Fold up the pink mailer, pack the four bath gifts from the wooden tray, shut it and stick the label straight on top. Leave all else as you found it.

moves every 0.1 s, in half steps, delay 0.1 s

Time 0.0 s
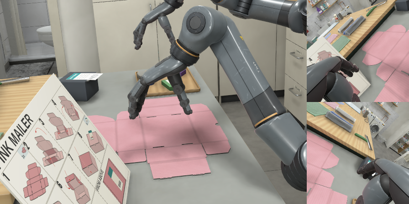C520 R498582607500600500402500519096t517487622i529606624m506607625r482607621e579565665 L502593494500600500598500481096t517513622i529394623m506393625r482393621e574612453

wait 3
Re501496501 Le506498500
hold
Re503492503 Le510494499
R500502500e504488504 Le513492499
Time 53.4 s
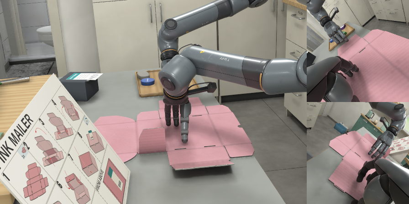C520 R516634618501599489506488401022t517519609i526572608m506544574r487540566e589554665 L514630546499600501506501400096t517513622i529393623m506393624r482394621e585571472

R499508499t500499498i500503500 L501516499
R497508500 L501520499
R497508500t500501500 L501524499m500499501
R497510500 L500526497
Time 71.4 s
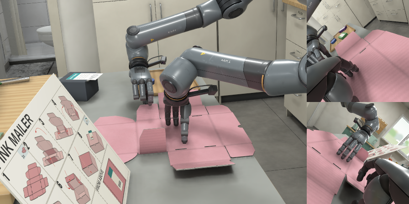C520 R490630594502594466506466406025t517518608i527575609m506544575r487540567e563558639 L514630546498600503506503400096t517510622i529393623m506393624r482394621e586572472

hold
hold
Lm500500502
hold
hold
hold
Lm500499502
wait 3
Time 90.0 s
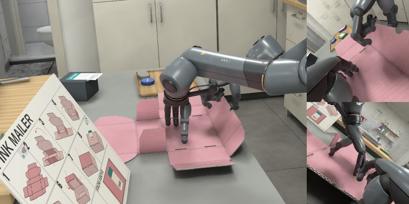C520 R542624565475597498403475493026t518517607i527575609m506544575r487540567e643577628 L514630546498600503506503400096t518509622i529393623m506392625r482394621e586571472

Rt498503499 Lm500500501
hold
hold
hold
hold
Lm500500502
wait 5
Rt499503500 Lm500500501
hold
hold
hold
Rt500503499
hold
Lm500501501
hold
hold
hold
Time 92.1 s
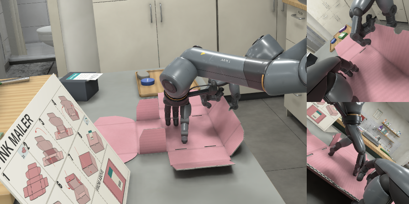C520 R542624565475597498403475493025t517518608i527575609m506544575r487540567e643577628 L514630546498600503506503400096t517509622i529393623m506393624r482394621e586571472

hold
Lm500501502
hold
R490498507500500497500
R481490518500500494500
R472482529500498494500
R463478537500498494500
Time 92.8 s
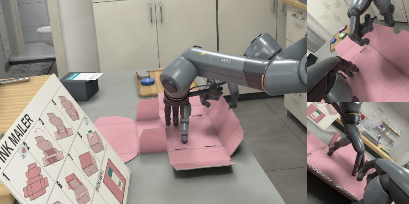C520 R541623567477597498403477493025t517518608i527575609m506544575r487540567e642577628 L514630546498600503506503400096t517509622i529393623m506393624r482394621e586571472

R453478535
R447482522501500501500
R443492509501500507500
R443506504498500510500e465512500
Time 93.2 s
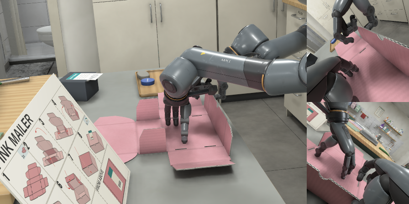C520 R533619573478598498403478493025t518518608i527575609m506544575r487540567e637578631 L514630546498600503506503400096t517509622i529393623m506393624r482394621e586571472

R448518500498500510500e469510499
R455526501500500511500t499503500
R463530499500500508500
R473528500500500506500
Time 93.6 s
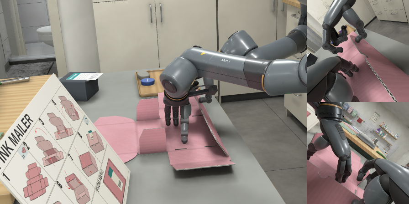C520 R523621573470595497405470493024t517518607i527575609m506544575r487540567e631580630 L514630546498600503506503400096t517509622i529393623m506393624r482394621e586571472

R479526501
R484524501500500503500t499501501
R484528501t500501502
R483532502t500500502
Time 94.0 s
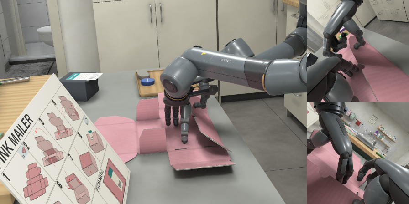C520 R520624572467594497406467493024t517519606i527575609m506544575r487540567e629581628 L514630546497600503506503400096t517509622i529393623m506393625r482394621e585571472

R481534504499500501500
Rt500498503
hold
R483528502503502500500t501497504
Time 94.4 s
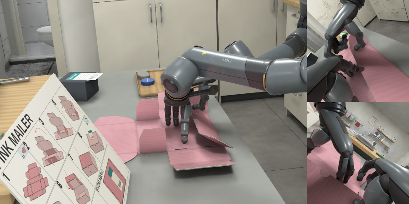C520 R519625572466594496406466492022t516520605i527575609m506544575r487540567e629581628 L514630546497600503507503400096t517509622i529393623m506392625r482394621e585571473

hold
Rt501496505
Rt501495505 Lt502499500
Lm500502501
Rt502495506
Rt502494506 Lt503499501m500502502
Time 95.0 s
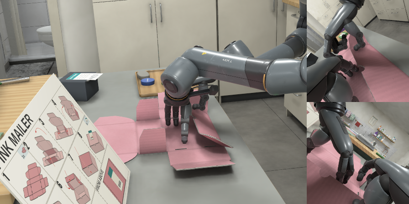C520 R519625572466594496406466492024t517519606i527575609m506544575r487540567e629581628 L514630546497600503507503400096t517509621i529393623m506392624r482394621e586572472

R486530502
hold
L502532496
Rt502494506 Lt503499500
Lm500502501
hold
Rt502494506
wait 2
R494522503501502499500t502494507
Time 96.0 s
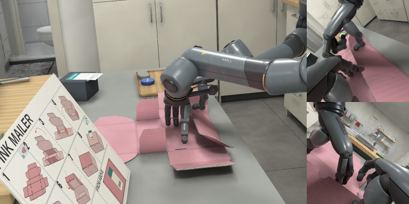C520 R519625572466594496406466492025t517518607i527575609m506544575r487540567e628582628 L514630546497600503506503400096t517509622i529393623m506393624r482394621e585571472

R503512503502502496500
R510502502502502496500
R517492503502502493500t501494503
R527484505502500490500
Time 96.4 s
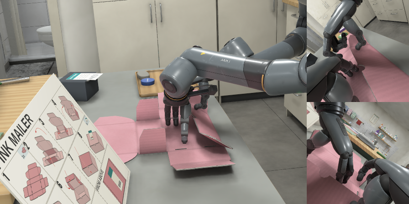C520 R520624572469595497405469493028t519515612i527575609m506544575r487540567e630581629 L514630546498600503506503400096t518509622i529393623m506393624r482394621e585572472

R537484507500500489500t500499500
R542488510502500487500t499502499 L504532496
R541486511502500487500t499504498e522488518
R532472514502500485500t499505496e509492519 Lm500502502
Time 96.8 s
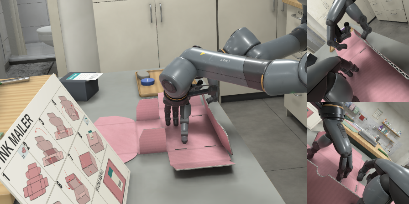C520 R529620574477597498403477493031t519512613i527575609m506544575r487540567e634579631 L514630546498600503506503400096t518509622i529393623m506393624r482394621e585571472

R519460515502500482500t499504496e495496513
R507460513501500483500t499503497e487502507
R501468510500500486500
R497482506 Lt501499501
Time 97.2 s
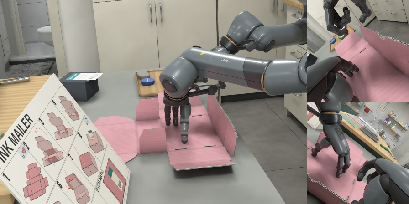C520 R535612577488599499401488493026t518517608i527575609m506544575r487540567e635578634 L514630546498600503506503400096t518510622i529393623m506393624r482394621e585571472

hold
R496502501 Lm500501502
L503532494t501498500
R496504498
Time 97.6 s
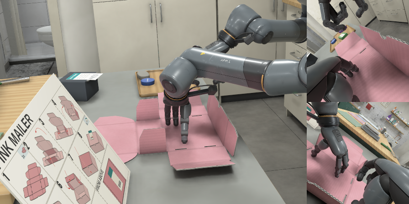C520 R535609578491600499401491493025t517518608i527575609m506544575r487540567e633579634 L514630547498600503506504400096t518510622i529393623m506394625r482394621e586572472

Lm500500502
L503532494
hold
Lt500499500m500500501
hold
R496502501
hold
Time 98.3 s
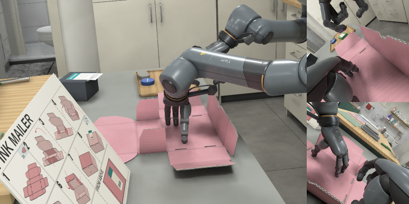C520 R535609577491600499401491493025t517518608i527575609m506544575r487540567e633579634 L514630546498600503506503400096t518510621i529393623m506393625r482394621e585572472

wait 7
Rt500499501i500501502m500500501
Rt500495508i500508510m500502513r500499506 Lt499499500
Rt500484514i501520515m500516535r500503528
Rt500476513i502526511m500545546r498531551
Rt500475506i502520504m500554535r496559547 Lt499498501
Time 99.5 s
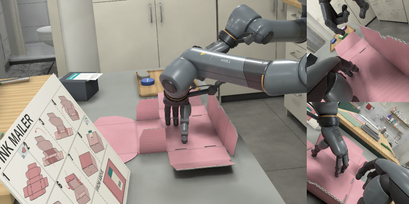C520 R535609577491600499401491493045t517508619i528591623m506550600r487539585e633579634 L514630546498600503506503400096t518510621i529393623m506393624r482394621e585572472

Rm500546515r495557526
Rt500493499i500503499m500525502r497535504
Rm500512499r499516498
Rt500499500r499509498
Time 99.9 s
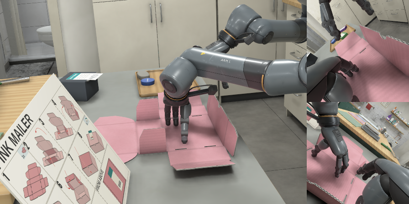C520 R535609577491600499401491493096t517488622i529605624m506604625r483599622e633579634 L514630546498600503506503400096t517509622i529393623m506393624r482394621e586572472

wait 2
Rr500501500
hold
R494502503t500508502i499490502m500494501r501494500 L502522493493498496500t499487503i499510502m500506501r500505500
R494502508500498500500t500513502i498484502m500488501r501488500 L502504493493496496500t499482502i498516501m500511500r501510500
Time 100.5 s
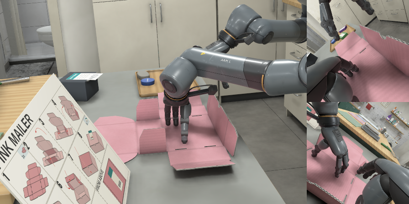C520 R535609577491600499401491493096t517487622i529606623m506607624r482607621e633579634 L514630546498600503506503400096t517509622i529393623m506393624r482394621e586572472

R497502511t500514501i499485501m500488500r501488500 L500478492493492496500i499515501m500513500r501511500
R501500513i499489500m500489500r501488500 L497446491496488498500i499511500m500512500r501511500
R504498513500500503500i499490499m500489499r501488500 L502428485499480501500t500492499i499511500m500510500r501511500
R505498514501498504500t500502499i499489500m500488500r501488500 L512428475500466500500t500492500i499512500m500512500r501511500
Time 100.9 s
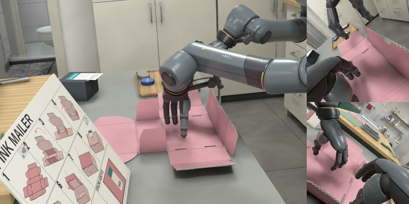C520 R535610580492600499401491492074t517501625i527589625m506594625r483593621e634578636 L514624545500600500512500401068t516492624i527410625m506405624r483406621e586571470

R504498516t500502498i499489500m500488500r501488500 L521442467500456500500t500491500i499511500m500512500r501511500
R502500517500498503500t500508499i500495500m500488500r501490500 L523460463500452500500t500497500i500505500m500512500r501511500
R502500517t500511500i500496500m500495500r500495500 L524474461500450500500t500498500i500504500m500505500r500505500
R504500519500500503500t500512500m500495500r500497500 L527478461500450500500t500498500m500505500r500505500
